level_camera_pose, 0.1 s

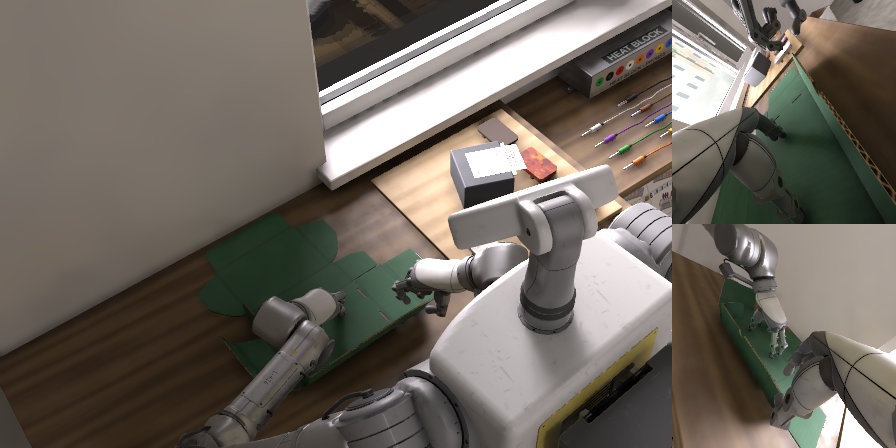R 29 1519 1101, -25 96 10, -89 -27 36, 16, tips 16 28 122, 18 74 123, 7 47 80, -11 44 72. L -167 1587 1107, -17 96 24, -69 6 -72, 104, tips 9 11 133, 25 -107 136, 7 -113 135, -11 -44 71. Base. Camera 2383, -6 75 66, 100 8 0
R507880525475596510411473536016t500500500i500500500m500500500r500500500 L458897527483596524431506428104t500500500i500500500m500500500r500500500 B500500500

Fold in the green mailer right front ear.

Rt499500500i499500501r499500500 L457898526483596524431506428088t500498501i501509502r500500499
